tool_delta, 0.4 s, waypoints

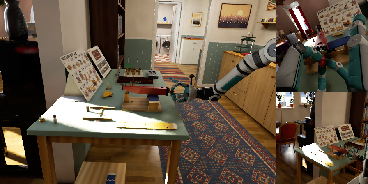R 206 363 1046, -100 -2 3, -2 97 26, 14, tips 0 -14 132, 98 -31 141, 9 12 132, -9 12 132, -94 -30 143. Base. Camera 455, 1 34 94, 100 -4 0

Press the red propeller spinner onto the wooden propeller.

R500500502500500500486t500503498i504499497m498497498r502497498l500500500
